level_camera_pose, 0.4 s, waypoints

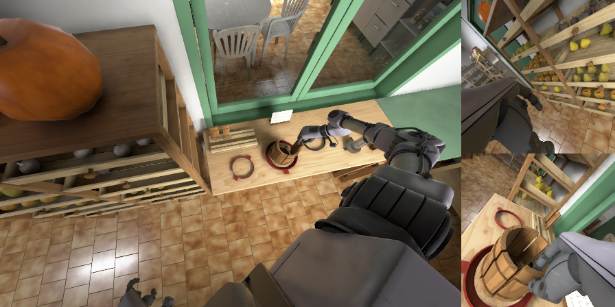R 413 827 405, -4 100 2, -98 -4 21, 0, tips 15 35 124, 21 54 126, 5 45 63, -12 43 56, -28 40 51. L -308 692 -236, -16 98 7, 90 17 -39, 34, tips 15 -12 124, 23 -80 125, 5 -43 74, -11 -40 66, -27 -38 60. Base. Head -41 68. Camera 1010, 0 93 37, 100 0 0
R603707351496600502402496521000t500500500i500500500m500500500r500500500l500500500 L423673191484598507590517461034t500500500i500500500m500500500r500500500l500500500 B500500500 E500500

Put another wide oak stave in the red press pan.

R602708351t504518494i498481491 Lm500500499
